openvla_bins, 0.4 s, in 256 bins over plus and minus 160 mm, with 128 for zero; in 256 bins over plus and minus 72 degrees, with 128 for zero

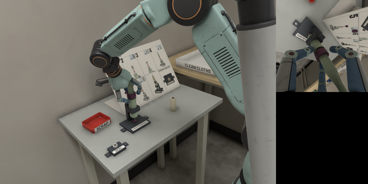R -33 8 934, 36 55 75, 43 -81 40, 49, tips 0 -33 147, 28 16 147, -28 17 147. Base. Camera 1351, -10 -88 -46

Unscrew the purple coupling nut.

127 127 130 137 201 166 87 128 128 128 128 128 128 128 128 128 128 128 128
